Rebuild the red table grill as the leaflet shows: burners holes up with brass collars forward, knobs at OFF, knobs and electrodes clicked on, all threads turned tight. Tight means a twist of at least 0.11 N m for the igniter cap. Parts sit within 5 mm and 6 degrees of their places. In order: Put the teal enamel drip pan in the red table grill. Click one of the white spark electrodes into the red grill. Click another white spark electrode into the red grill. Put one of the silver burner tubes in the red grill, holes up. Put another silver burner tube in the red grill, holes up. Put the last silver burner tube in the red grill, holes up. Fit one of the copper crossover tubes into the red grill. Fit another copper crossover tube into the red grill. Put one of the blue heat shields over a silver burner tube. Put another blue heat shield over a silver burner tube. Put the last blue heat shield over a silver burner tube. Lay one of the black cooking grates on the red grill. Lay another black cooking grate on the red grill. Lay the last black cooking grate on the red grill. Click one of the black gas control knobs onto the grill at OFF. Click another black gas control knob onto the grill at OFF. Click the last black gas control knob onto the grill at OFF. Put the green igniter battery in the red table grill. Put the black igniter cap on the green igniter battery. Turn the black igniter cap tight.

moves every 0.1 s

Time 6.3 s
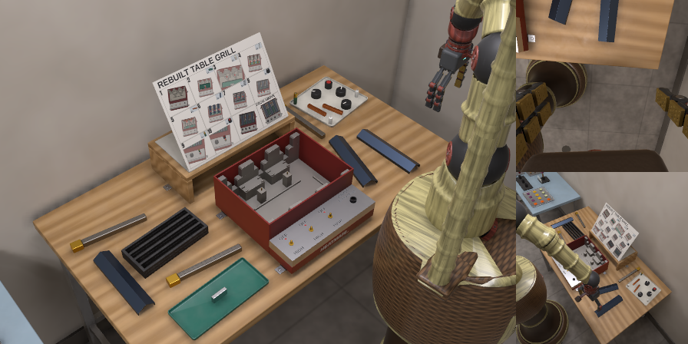C545 R636790620500600499567500574132e625644550

R500498498
R500500498
R500506498e500509502
R500513498e500516502
R500520498e500522503
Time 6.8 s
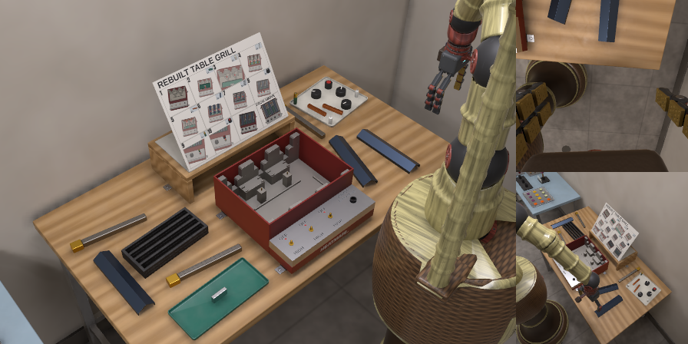C545 R636794620500600499567501574132e625648550

R500523499e500524505
R500524498e500525505
R500520499e500523502
R500519499e500523502
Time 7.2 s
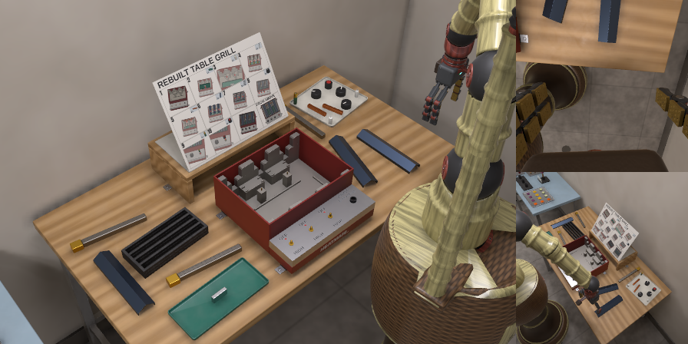C545 R636804620500600499567501574132e625657551

R500520498e500523502
R500520498e500522502
R500518499e500521502
R500517499e500520501
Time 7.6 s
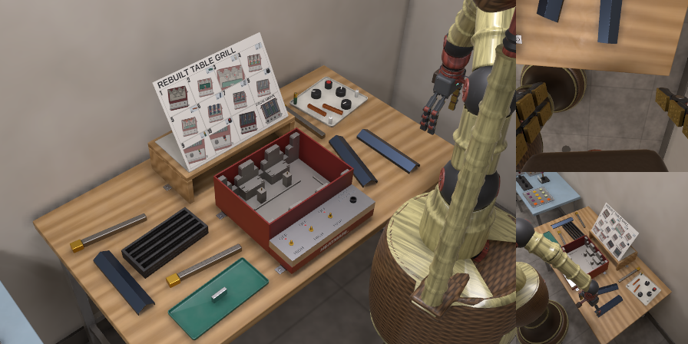C545 R636813620500600499567500574132e625666551

R500518499e500521502
R500518498e500521502
R501517498e500521502
R501514498e500519499
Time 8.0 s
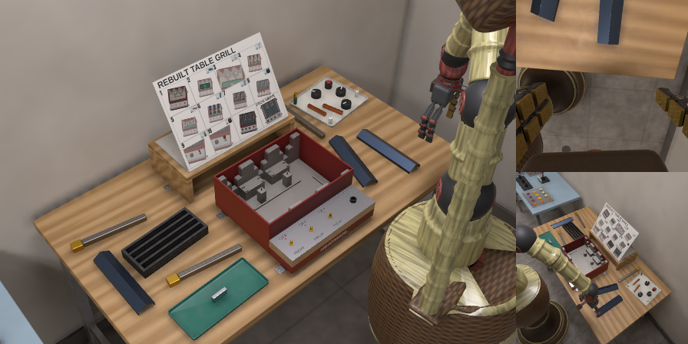C545 R636821620500600499567501574132e625674551

R500508499e499514498
hold
hold
hold
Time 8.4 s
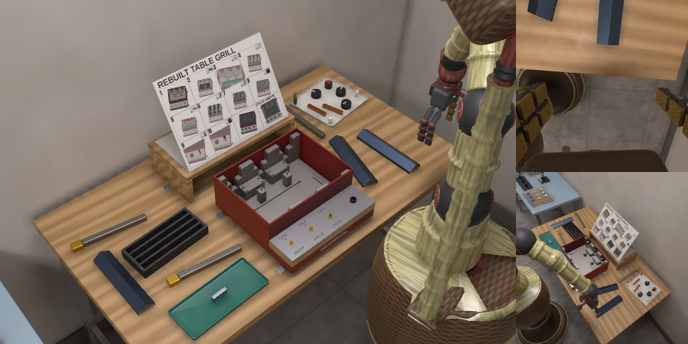C545 R636823620500600499567500574132e625678550

hold
hold
R494500492500499500460
R485501485500497500460
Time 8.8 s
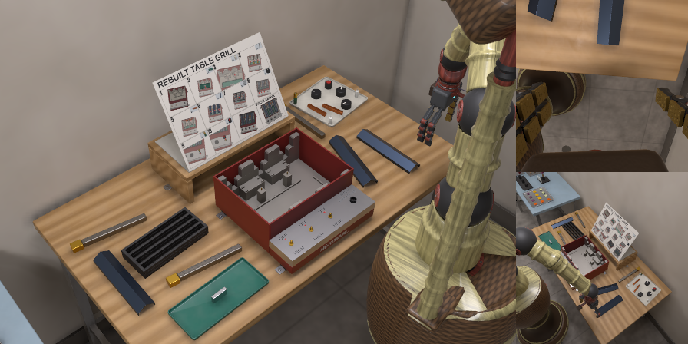C545 R636824619500600499567501575132e624677550

R472503473500495500460
R462505464501492500500
R456507456500490500500
R455507454500489501460
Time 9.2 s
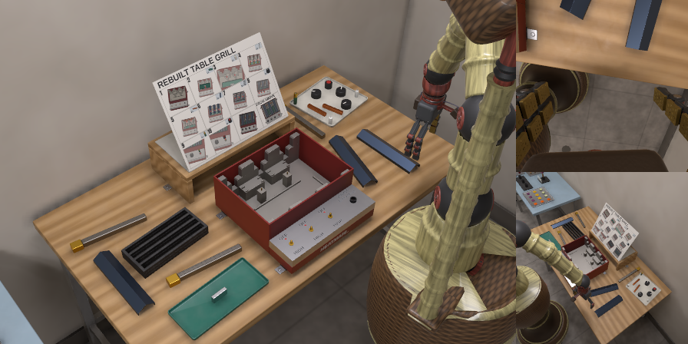C545 R621827606501600500558499581125e618674542

R455507453499488501460
R455507453499488501460
R455508454499487501460
R454508454500486502460
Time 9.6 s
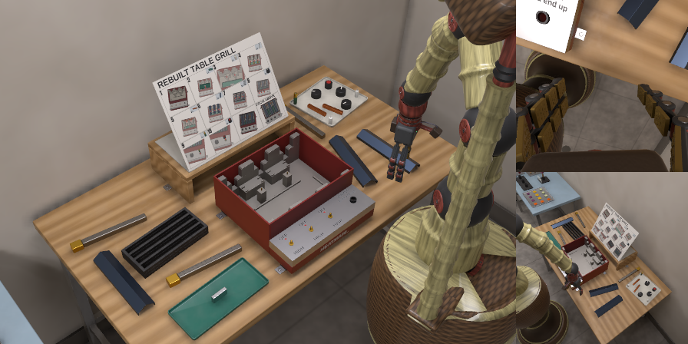C545 R602830586502600500543499590090e610672533

R453508454499485502460
R453507454499485502460
R452508456499485502460
R451508457499485502465
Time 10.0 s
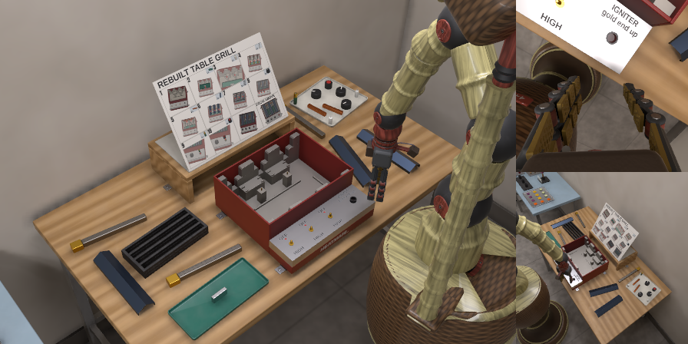C545 R583834567501600500523499597053e602671525

R450508459499484502500
R449508459499484501500
R448508460499484502500
R447508462499484502500
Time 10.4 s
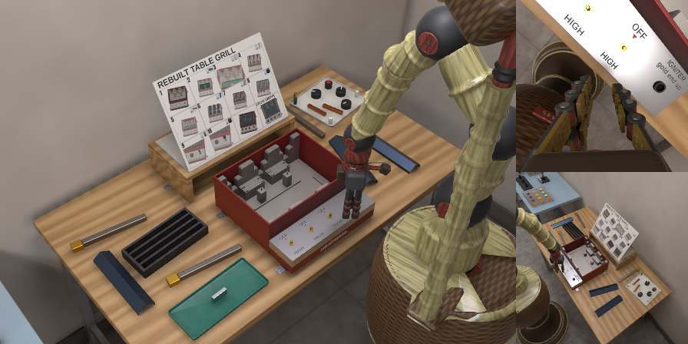C545 R561838550502600501500499600027e590673520

R447508464498484502500
R445508465498484502500
R444508466498484502500
R444508468498484502500
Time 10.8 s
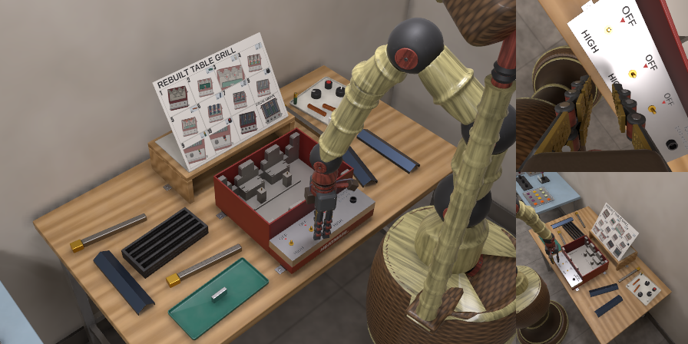C545 R538842536501600501477499597027e575677515

R444508469499485502500
R443509470499485502500
R442509471499485501500
R442509472498486501500
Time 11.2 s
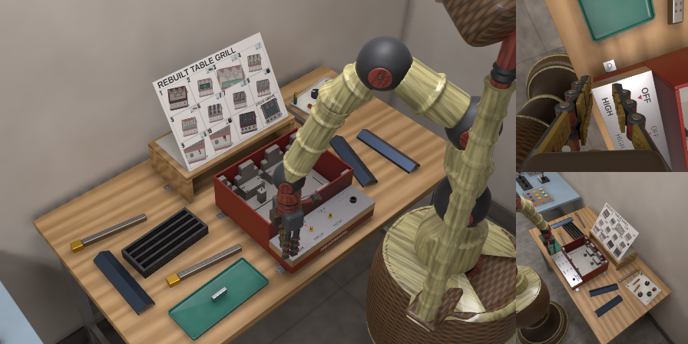C545 R515846523501600501456499590028e560684510

R442508472498487501500
R442509472499488502500
R442509472499488502500
R444510473499489501500
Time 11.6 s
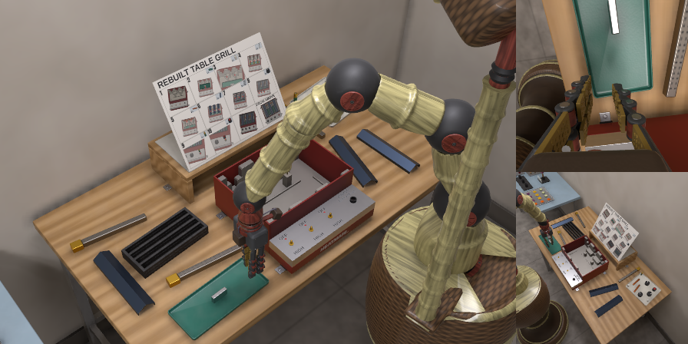C545 R490851511501600501440500580028e546693503

R451509476499491501500
R461509480499493502500
R474506486500496502500
R485504492500498501500
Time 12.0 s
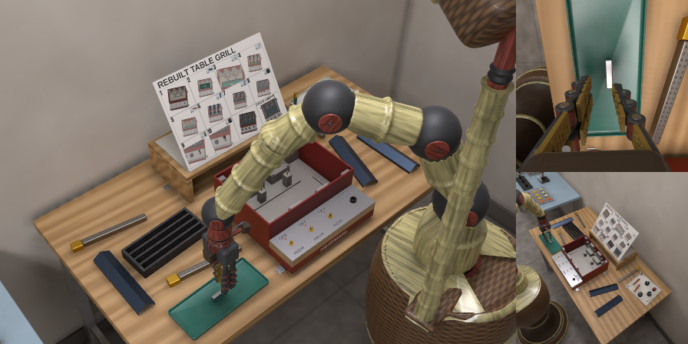C545 R473855502501600501432500574028e536701499

R493501496
R498499499499499501500
hold
hold
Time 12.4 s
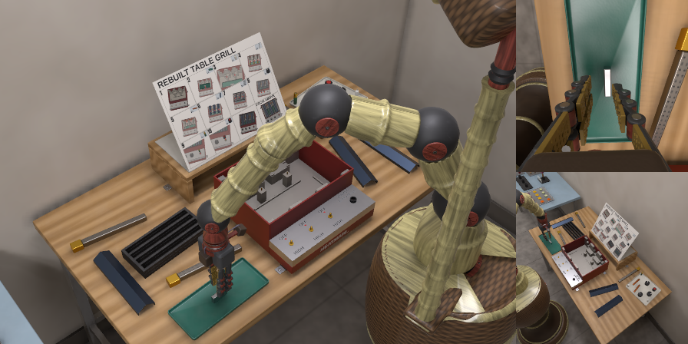C545 R471856501500600500431500573027e535702498

hold
hold
R502498500
R502497501
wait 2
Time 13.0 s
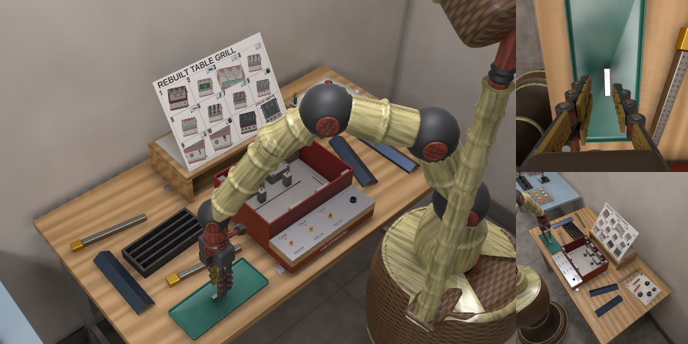C545 R472856501500600500431500573028e535702498

hold
R500501501
R500505503
R499513505
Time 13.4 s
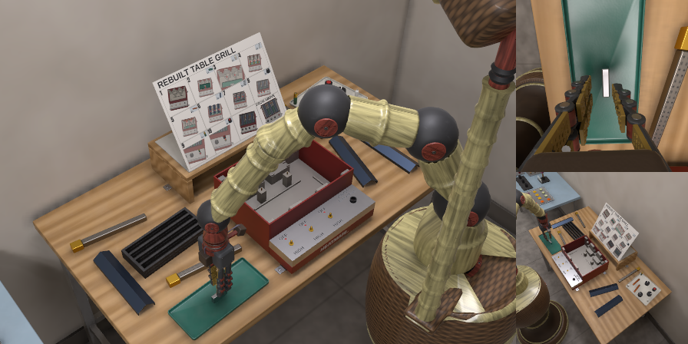C545 R471858502500600500431500573028e534703499

R499519506
R500522504
R501521501
R501517500
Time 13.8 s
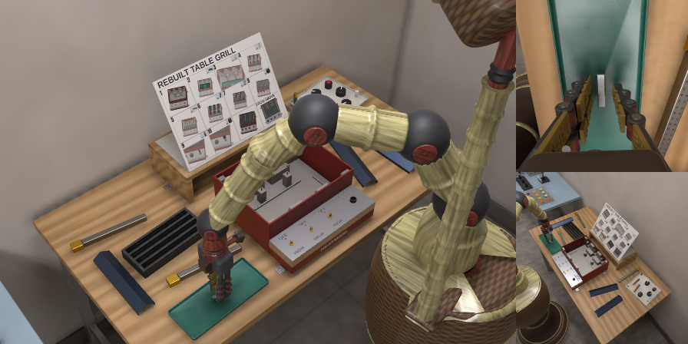C545 R471867503501600500431501573027e530710500

R502512500
R501507500
R502504500
R501501500
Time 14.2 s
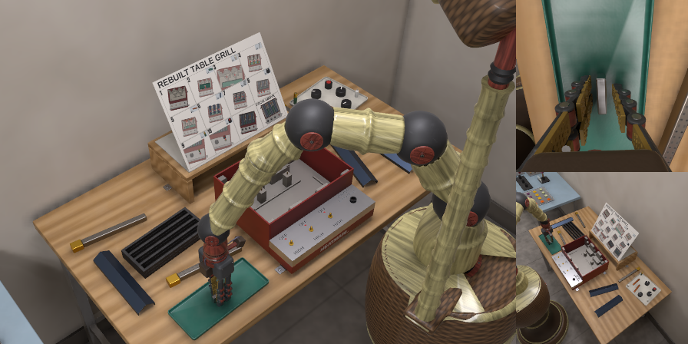C545 R471871503500600500431500573028e528713500

hold
hold
R502498500500500500472
hold
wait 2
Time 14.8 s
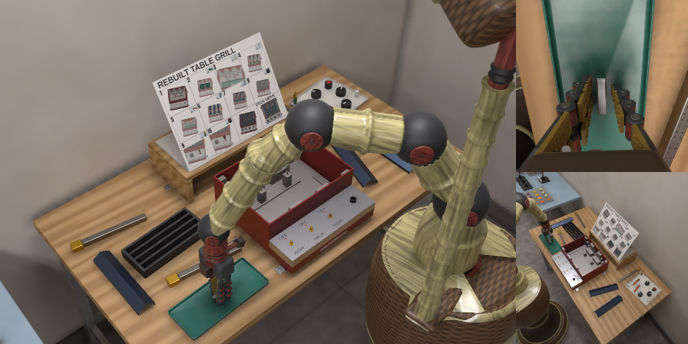C545 R471871503500600500431500573022e528713500

hold
hold
hold
hold
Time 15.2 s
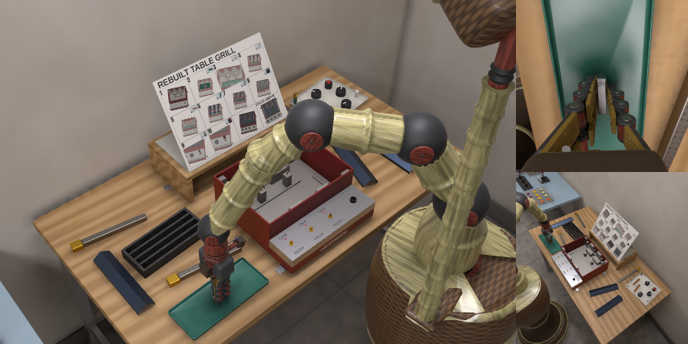C545 R471871503500600500432500573012e528713500

hold
hold
hold
hold
R501489500
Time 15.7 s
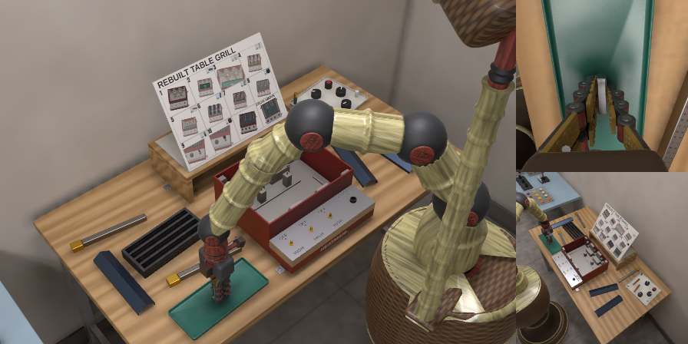C545 R471871503500600500432500573011e528713500

R501478500
R501459501
R504445503
R506436508500501501500
